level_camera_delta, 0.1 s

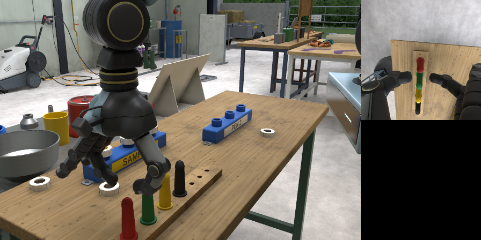R -95 301 541, 0 100 0, -86 0 51, 38, tips 0 -32 158, 30 122 159, 0 29 160, -30 122 159. Base. Camera 425, 0 31 95, 100 0 0

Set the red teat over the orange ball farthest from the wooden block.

R500506500500500501501t500499501i500504496m500500500r500504496 B500500500
